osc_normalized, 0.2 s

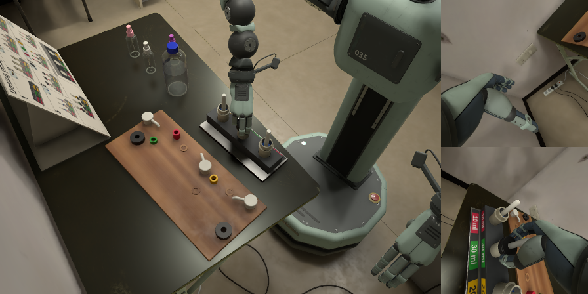R 402 -156 96, 0 0 -100, 71 70 0, 37, tips 13 14 104, 19 64 105, 5 64 105, -8 34 55. L 486 281 216, 0 0 -100, -100 0 0, 81, tips 13 10 103, 18 -89 104, 3 -89 105, -11 -90 102. Base. Camera 845 209 827, -39 -40 -83, -73 69 1

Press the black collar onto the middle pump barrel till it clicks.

[0.000, 0.000, 0.000, 0.000, 0.000, 0.000, 0.50, 0.000, 0.014, 0.000, 0.000, -0.010, 0.004, 0.000, -0.023, 0.000, 0.000, 0.000, 0.000, 0.000, 0.000, 0.000, 0.000, 0.000, 0.000, -1.00, 0.000, 0.000, 0.000, 0.000, 0.000, 0.000, 0.000, 0.000, 0.000, 0.000, 0.000, 0.000, 0.000, 0.000, 0.000]
